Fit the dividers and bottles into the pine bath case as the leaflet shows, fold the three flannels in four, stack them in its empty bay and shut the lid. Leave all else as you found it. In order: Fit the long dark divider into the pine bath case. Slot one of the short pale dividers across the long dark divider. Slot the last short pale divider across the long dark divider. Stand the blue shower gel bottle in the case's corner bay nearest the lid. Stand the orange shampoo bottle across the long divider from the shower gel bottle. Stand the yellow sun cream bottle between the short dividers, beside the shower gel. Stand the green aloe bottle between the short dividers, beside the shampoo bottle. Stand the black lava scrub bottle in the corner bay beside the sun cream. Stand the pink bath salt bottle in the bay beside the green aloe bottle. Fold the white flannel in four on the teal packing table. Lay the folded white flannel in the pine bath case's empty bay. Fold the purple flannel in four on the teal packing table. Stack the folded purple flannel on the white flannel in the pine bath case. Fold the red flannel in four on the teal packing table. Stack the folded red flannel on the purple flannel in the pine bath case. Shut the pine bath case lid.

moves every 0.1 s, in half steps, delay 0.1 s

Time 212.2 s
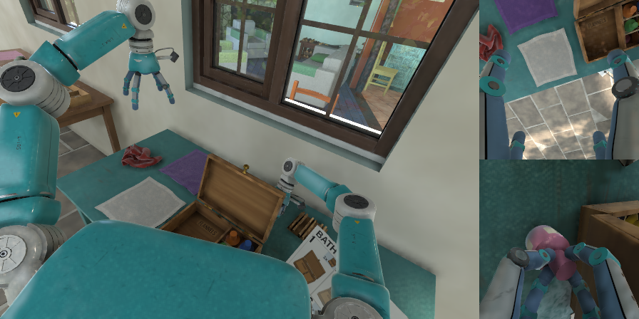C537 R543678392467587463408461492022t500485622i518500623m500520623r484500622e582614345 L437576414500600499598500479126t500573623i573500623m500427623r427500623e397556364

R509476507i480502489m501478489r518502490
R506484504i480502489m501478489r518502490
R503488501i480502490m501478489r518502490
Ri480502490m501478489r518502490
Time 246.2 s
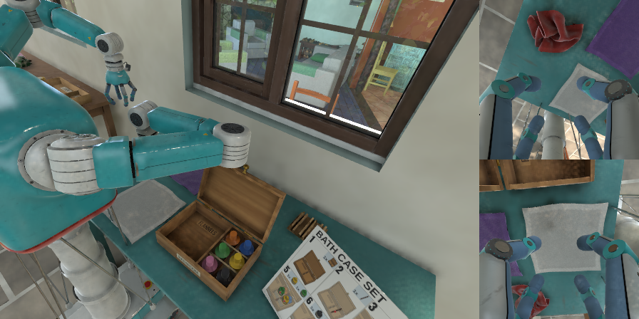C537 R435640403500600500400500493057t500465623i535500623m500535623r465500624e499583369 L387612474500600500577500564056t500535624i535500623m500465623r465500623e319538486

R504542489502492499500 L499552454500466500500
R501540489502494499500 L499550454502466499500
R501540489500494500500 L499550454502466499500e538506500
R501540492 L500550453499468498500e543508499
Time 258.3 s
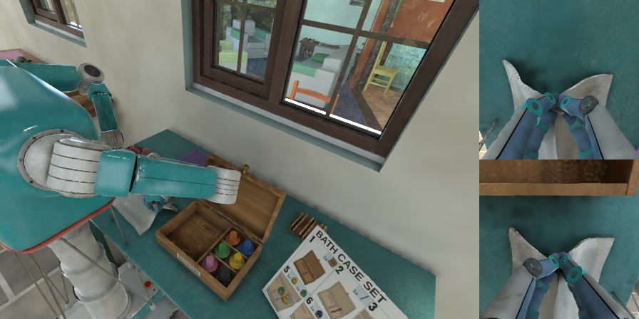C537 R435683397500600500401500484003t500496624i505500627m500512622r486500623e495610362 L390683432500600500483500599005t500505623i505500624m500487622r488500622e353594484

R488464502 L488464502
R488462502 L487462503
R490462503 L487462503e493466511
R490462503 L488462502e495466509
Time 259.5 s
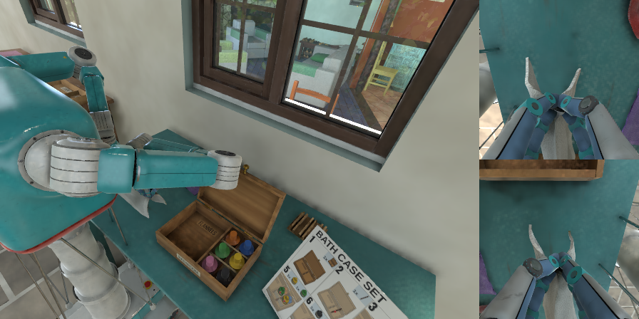C537 R430665399500600500401500484003t500496624i505500627m500512622r486500623e495602369 L384665433500600500483500599005t500505623i505500624m500487622r488500622e348581489

hold
hold
hold
hold
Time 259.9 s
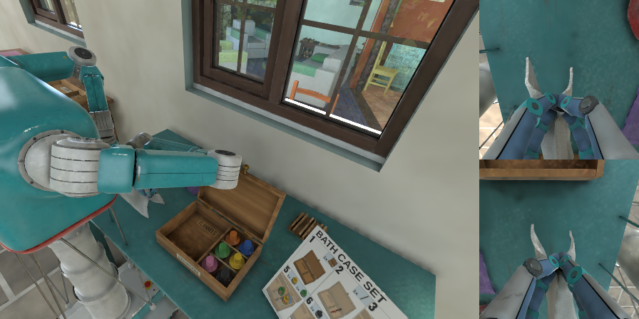C537 R430665399500600500401500484003t500496624i505500627m500512622r486500623e495602369 L384665433500600500483500599005t500505623i505500624m500487622r488500622e348580489

hold
hold
hold
hold
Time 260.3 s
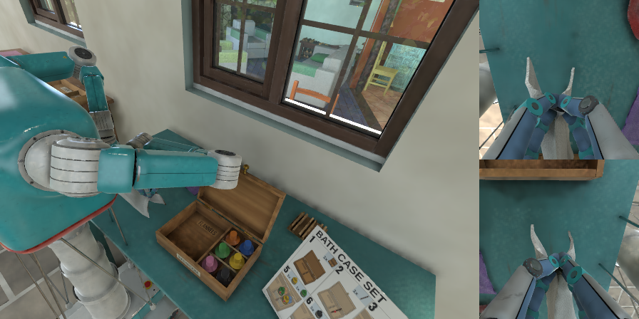C537 R430665399500600500401500484003t500496624i505500627m500512622r486500623e495602369 L384665433500600500483500599005t500505623i505500624m500487622r488500622e348580489

hold
hold
hold
hold
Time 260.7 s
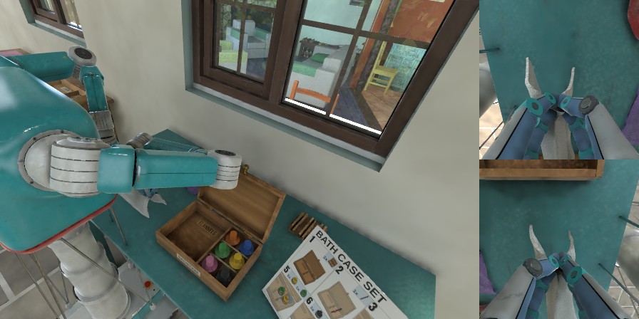C537 R430665399500600500401500484003t500496624i505500627m500512622r486500623e495602369 L384665433500600500483500599005t500505623i505500624m500487622r488500622e348581489

hold
hold
hold
hold
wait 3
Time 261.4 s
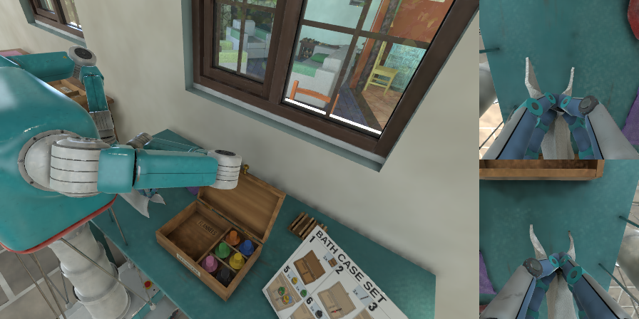C537 R430665399500600500401500484003t500496624i505500627m500512622r486500623e495602369 L384665433500600500483500599005t500505623i505500624m500487622r488500622e348581489

R497498497 L496498498
R496498495 L495500497
R492502494 L491502495
R488504492 L487504493
R485508491 L484506490
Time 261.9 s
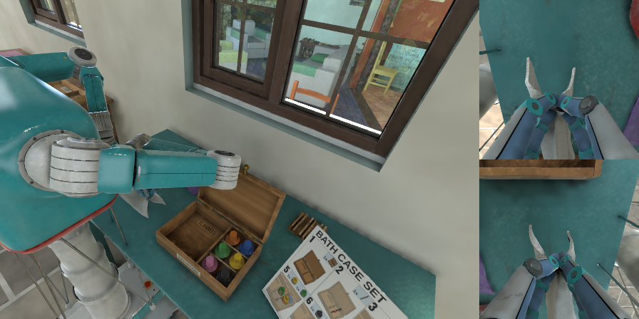C537 R428666398500600500401500484003t500496624i505500627m500512622r486500623e495603369 L383666433500600500484500599005t500505623i505500624m500487622r488500622e348581489

R485510491 L484510493
R489512499 L489514499
R495516507 L495516509
R504518515 L503518516
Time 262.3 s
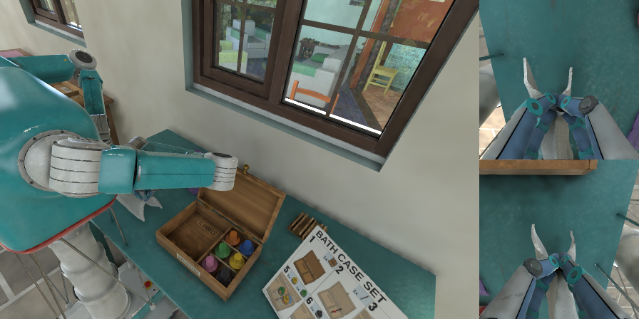C537 R426668398500600500401500484003t500496624i505500627m500512622r486500623e493606370 L380669432500600500484500599005t500505623i505500624m500487622r488500622e347584489

R508518519 L506518521
R511516522 L509516524e496500501
R512514524 L510514525e498494501
R515512524 L513512525e494500502
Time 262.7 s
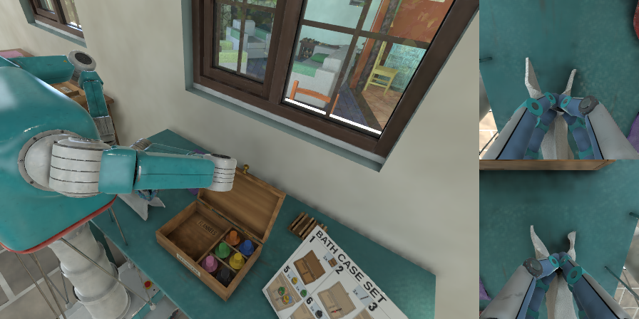C537 R428673402500600500401500484003t500496624i505500627m500512622r486500623e492607371 L382673437500600500483500599005t500505623i505500624m500487622r488500622e346585489

R515510524 L513510525e494500502
R516508526 L513510525
R516508526 L514510527
R516508526 L514508527
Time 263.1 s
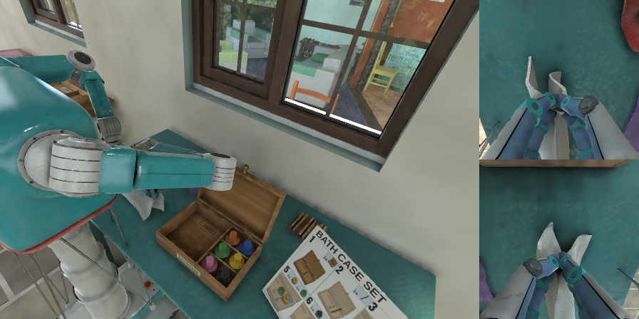C537 R431675408500600500401500484003t500496624i505500627m500512622r486500623e492607371 L386676442500600500483500599005t500505623i505500624m500487622r488500622e345585490

R516510526 L514508527
R516510526 L515510524
R516510523 L515512524
R516512523 L513514523
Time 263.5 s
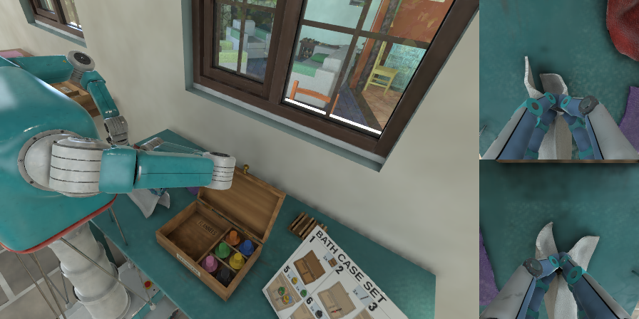C537 R434678414500600500401500484003t500496624i505500627m500512622r486500623e491607372 L389678448500600499483500599005t500505623i505500624m500487622r488500622e344585490

R516516523 L513514523
R515516521 L512516521
R515518519 L512518521
R515518519 L512518521
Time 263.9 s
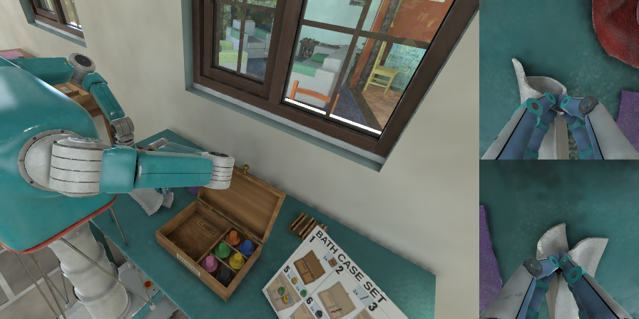C537 R438682419500600500401500484003t500496624i505500627m500512622r486500623e490607373 L392682453500600499483501599005t500505623i505500624m500487622r488500622e344587490

R514518520 L513518523
R515518521 L514518520e511510494
R516518520 L514518520e511508494
R515520519 L514518520
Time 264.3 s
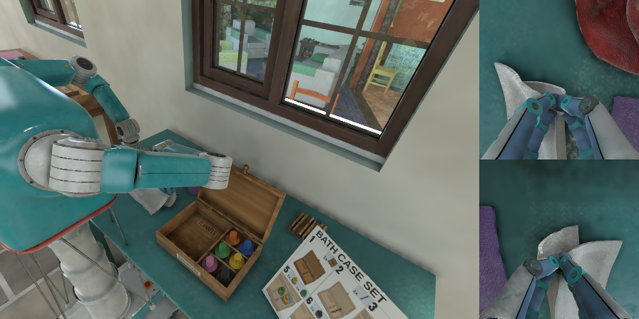C537 R441686424500600500401500484003t500496624i505500627m500512622r486500623e489609374 L396686458500600499483501599005t500505623i505500624m500487622r488500622e345590489

R514520517 L511520520
R514520517 L511522520
R514520517 L512522518
R514520517 L511520517
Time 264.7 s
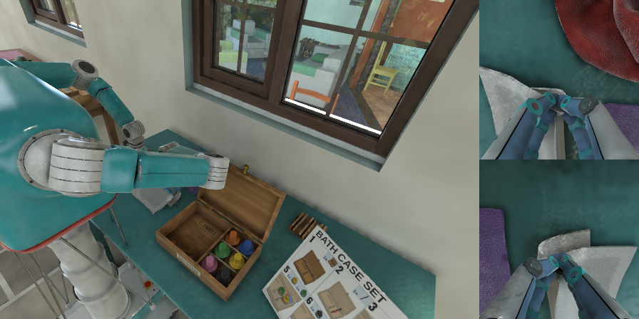C537 R444691428500600500401500484003t500496624i505500627m500512622r486500623e487610375 L399691462500600499483501599005t500505623i505500624m500487622r488500622e347592488

R513518515 L510518515
R512516511 L507514512
R508512506 L506512511
R505506503 L504506507
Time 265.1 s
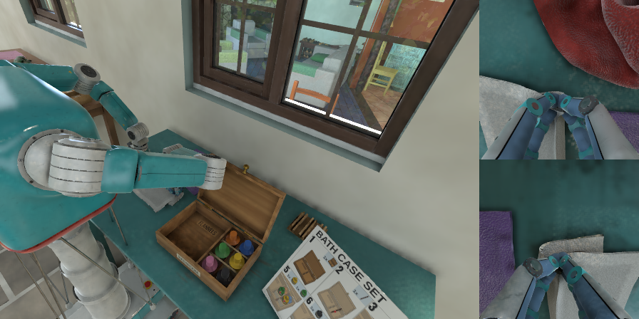C537 R446695431500600500401500484003t500496624i505500627m500512622r486500623e485612377 L401695465500600499483501599005t500505623i505500624m500487622r488500622e348596486

R504504502 L501502504
L500500500
R502498499
hold
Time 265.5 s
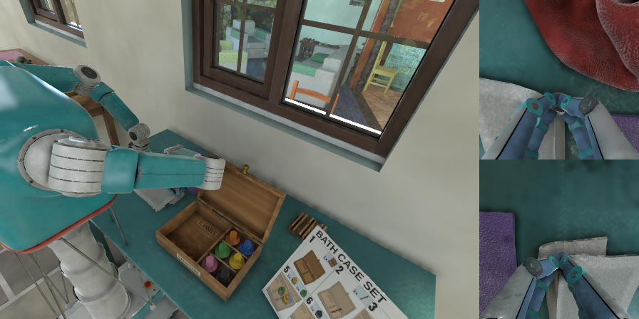C537 R447696432500600500401500484003t500496624i505500627m500512622r486500623e484613377 L402696466500600499483501599005t500505623i505500624m500487622r488500622e348597486

hold
R500494497 L497494500
R502490499 L497490500
R503482500 L500482500
R503474500 L501474502
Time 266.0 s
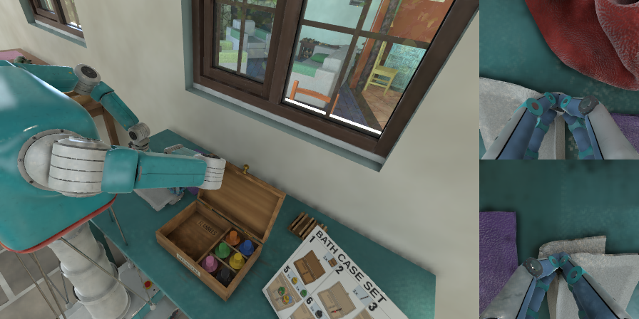C537 R447695432500600500401500484003t500496624i505500627m500512622r486500623e484613377 L402696466500600499483501599005t500505623i505500624m500487622r488500622e348597486

R503464500 L500464503
R504458502 L501456504
R505452503 L503452503
R505450503 L503450503
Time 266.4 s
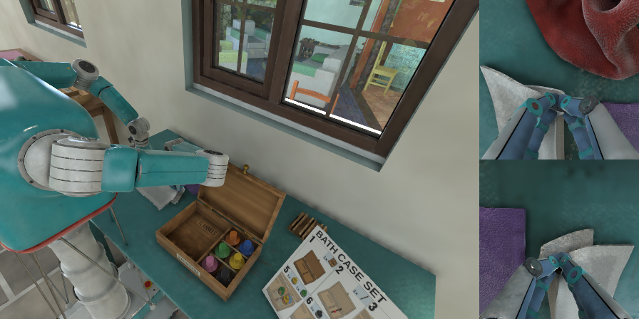C537 R448688433500600500401500484003t500496624i505500627m500512622r486500623e486609377 L402688467500600499483501599005t500505623i505500624m500487622r488500622e347592487

R507448505 L502450506
R505450506 L504450507e498460507
R505452506 L504452507e501466504
R507454505 L505454506
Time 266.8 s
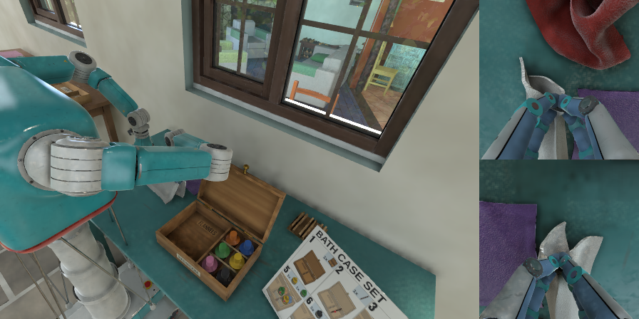C537 R449678435500600500401500484003t500496624i505500627m500512622r486500623e489604377 L403678469500600500483500599005t500505623i505500624m500487622r488500622e346585489

R507462505 L504462505
R504470505 L501470504
R503478500 L501478504
R502486499 L501486502
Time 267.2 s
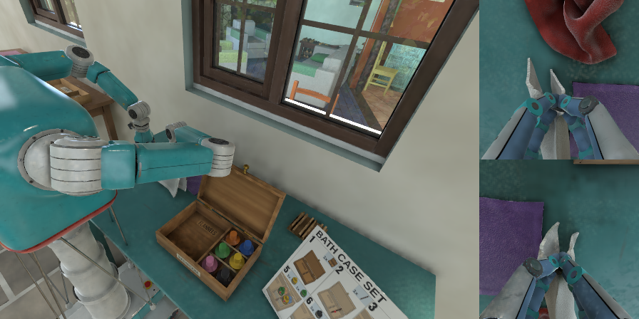C537 R450672436500600500401500484003t500496624i505500627m500512622r486500623e490600378 L404671470500600500483500599005t500505623i505500624m500487622r488500622e345580490

R502492499 L499492498
hold
hold
hold
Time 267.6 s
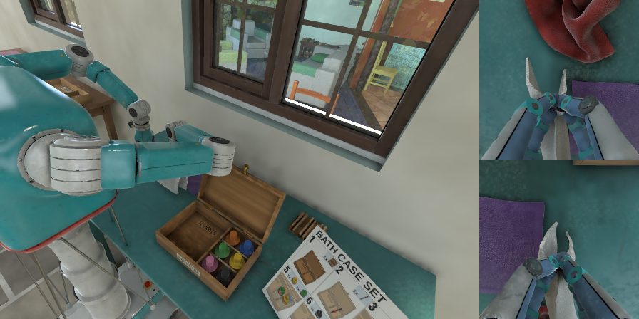C537 R450671436500600500401500484003t500496624i505500627m500512622r486500623e490599378 L405670470500600499483501599005t500505623i505500624m500487622r488500622e345579490

hold
hold
hold
hold
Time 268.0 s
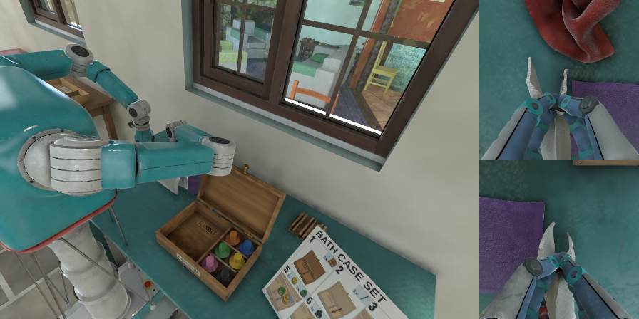C537 R450671436500600500401500484003t500496624i505500627m500512622r486500623e490599378 L405670470500600499483501599005t500505623i505500624m500487622r488500622e345579490

hold
hold
hold
hold
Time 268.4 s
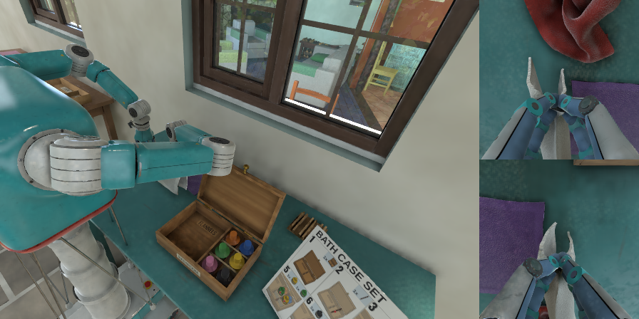C537 R450670436500600500401500484003t500496624i505500627m500512622r486500623e490599378 L405670470500600499483501599005t500505623i505500624m500487622r488500622e345579490

hold
hold
hold
hold
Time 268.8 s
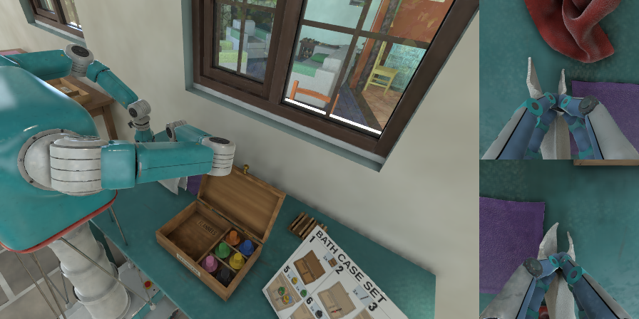C537 R450670436500600500401500484003t500496624i505500627m500512622r486500623e490599378 L405670470500600499483501599005t500505623i505500624m500487622r488500622e345579490

hold
hold
hold
hold
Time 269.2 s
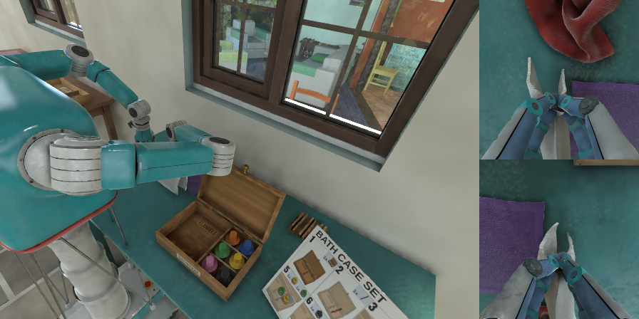C537 R450670436500600500401500484003t500496624i505500627m500512622r486500623e490599378 L405670470500600499483501599005t500505623i505500624m500487622r488500622e345579490

R499500498 L497500500
R499502498 L497504500
R500508497 L497510500
R499514496 L497516497
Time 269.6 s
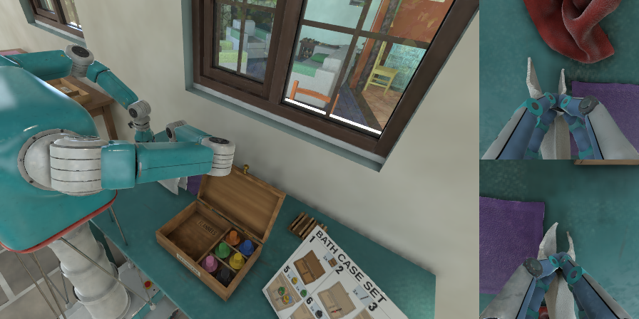C537 R450671436500600500401500484003t500496624i505500627m500512622r486500623e490599378 L405671470500600500483501599005t500505623i505500624m500487622r488500622e345580490

R498522494 L496520495
R496524493 L495522494
R491522486 L490520488
R485516479 L484518480
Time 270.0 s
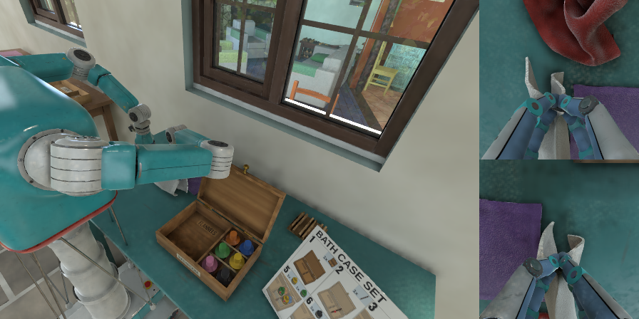C537 R450676435500600500401500484003t500496624i505500627m500512622r486500623e489601378 L404676470500600499483501599005t500505623i505500624m500487622r488500622e346582489

R481512474 L479514474
R480510470 L479510471
R479508468 L478508469
R479508468 L478508469
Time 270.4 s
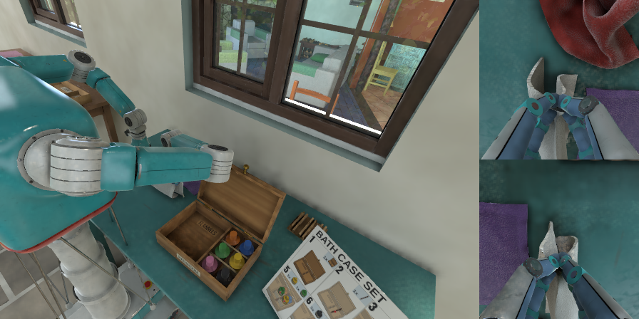C537 R446679430500600500401500484003t500496624i505500627m500512622r486500623e489604376 L400679464500600500483500599005t500505623i505500624m500487622r488500622e345585489

R479506468 L478506469
R479506468e503504495 L478506469e502502499
R480506470 L478506469
R480506470 L479506471
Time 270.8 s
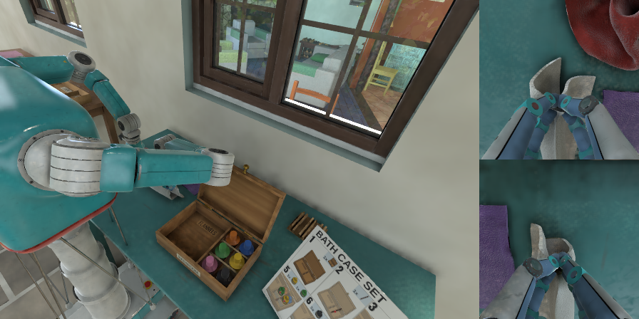C537 R441681424500600500401500484003t500496624i505500627m500512622r486500623e490606374 L396681458500600500483500599005t500505623i505500624m500487622r488500622e345586490

R479506468 L478506469
R479506468 L476506468
R479504468 L478506469
R479506468 L479506471
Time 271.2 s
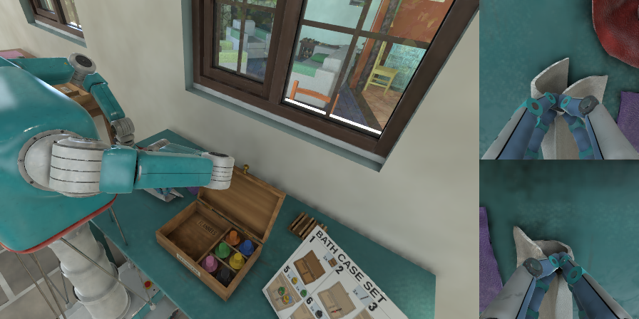C537 R437682417500600500401500484003t500496624i505500627m500512622r486500623e490607373 L392683452500600500483500599005t500505623i505500624m500487622r488500622e345587489

R480506470 L479506468
R480506470 L479506468e506512495
R480508470 L479508471e506510495
R480510470 L479510471
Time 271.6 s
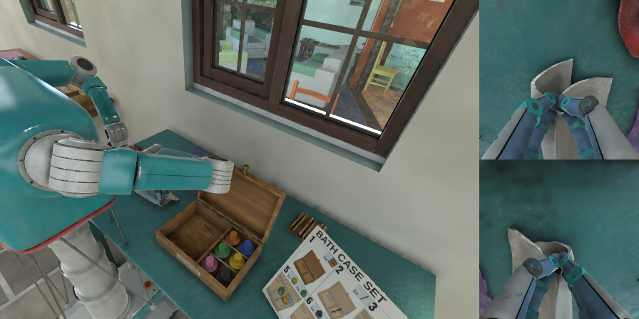C537 R433684411500600500401500484003t500496624i505500627m500512622r486500623e490610371 L388684446500600500483500599005t500505623i505500624m500487622r488500622e345590489

R479512471 L479512471
R479514471 L480512470
R482514471 L480514470
R482512471 L482514471
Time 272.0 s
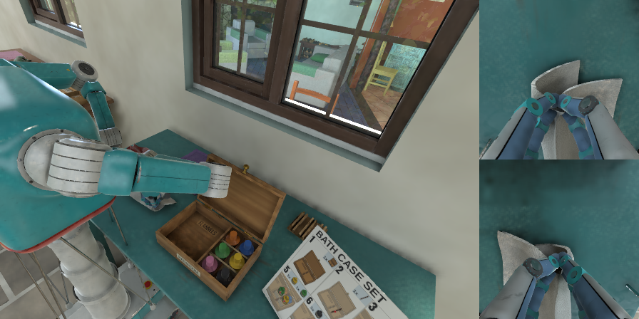C537 R429687405500600500401500484003t500496624i505500627m500512622r486500623e489613370 L384687440500600500483500599005t500505623i505500624m500487622r488500622e345594488

R482512471 L480514472e494534492
R482514471 L480512472e484542493
R483514473 L480514472e477550491
R483516473 L480516472e473554489
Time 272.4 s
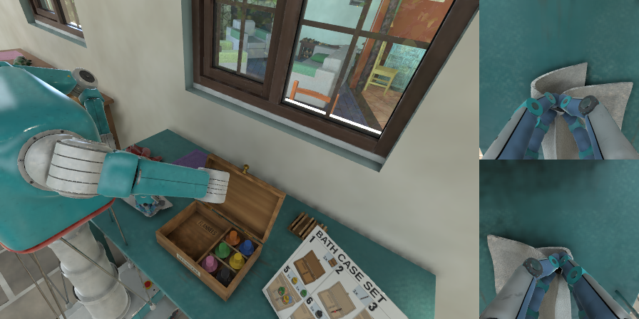C537 R425691400500600500401500484003t500496624i505500627m500512622r486500623e488617368 L380691434500600500483500599005t500505623i505500624m500487622r488500622e344601486

R483516473 L481516474e471552487
R485514476 L484514477e473548486
R488512479 L486512480e483534488
R490508485 L489510483e494522489
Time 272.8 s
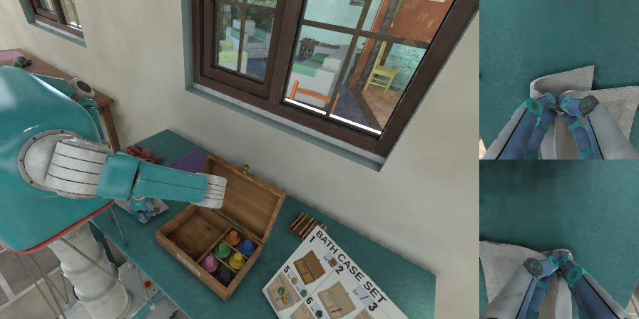C537 R422694394500600500401500484003t500496624i505500627m500512622r486500623e486621366 L376694429500600499483501599005t500505623i505500624m500487622r488500622e338612484

R494504489 L492504491
R496502493 L495502494
hold
hold
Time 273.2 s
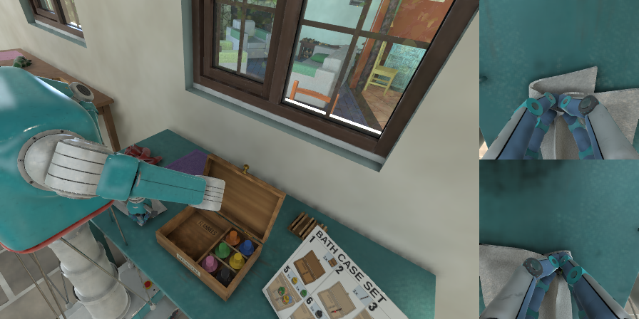C537 R420696392500600500401500484003t500496624i505500627m500512622r486500623e485623365 L375696427500600499483501599005t500505623i505500624m500487622r488500622e337615482

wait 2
Re500502503 Le501502502
R500496497e504508505 L498496501e503506503
Re505514506 Le504512507
Re508518506 Le504516507
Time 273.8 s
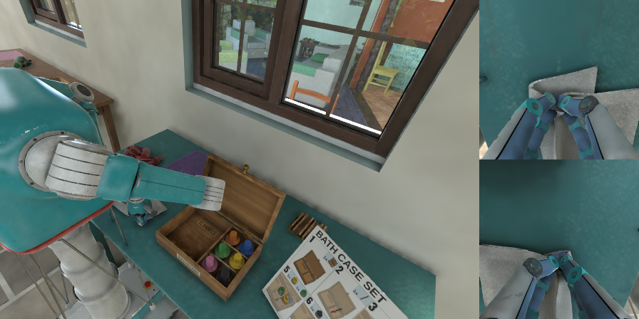C537 R420696392500600500401500484003t500496624i505500627m500512622r486500623e485623365 L375696427500600500483500599005t500505623i505500624m500487622r488500622e337615483

R500496500e506520508 L499496498e505516509
Re506522508 L499496498e505518509
Re506522508 Le505518509
Re506520508 L500498500e504516507
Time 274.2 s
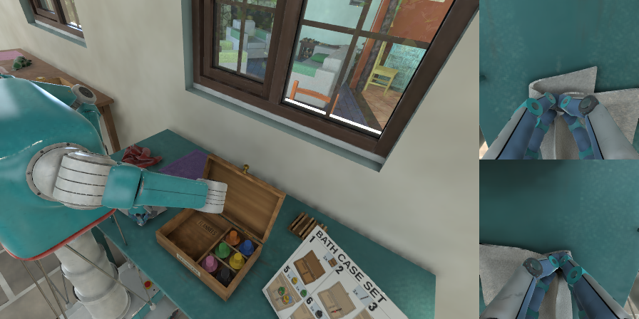C537 R420696392500600500401500484003t500496624i505500627m500512622r486500623e487628367 L375696427500600500483500599005t500505623i505500624m500487622r488500622e338619485

R499498498e504516507 Le504514505
R500500497e501512504 L499500498
hold
hold
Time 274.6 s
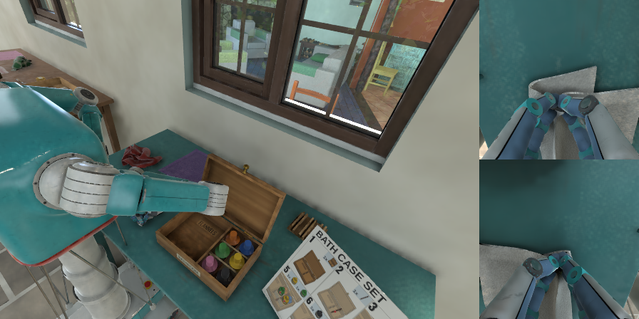C537 R420696392500600500401500484003t500496624i505500627m500512622r486500623e488631368 L375696427500600500483500599005t500505623i505500624m500487622r488500622e338622486

hold
hold
R500496500 L500496500
R500490500 L498490501e492508499
R500484503 L500484503e484510500
